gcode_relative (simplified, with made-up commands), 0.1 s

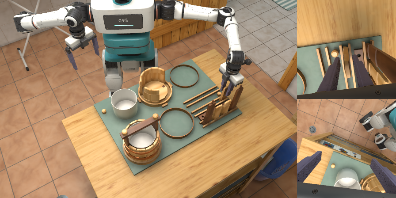R 340 -190 279, 0 0 -100, -69 73 0, 128. L 430 537 96, 0 0 -100, 87 49 0, 33. Base. Camera 1320 127 1282, -58 -1 -81, 2 100 -2

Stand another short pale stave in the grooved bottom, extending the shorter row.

T2 G91 G1 X0.0 Y0.0 Z0.0 A0.0 B0.0 C0.0 S0.0
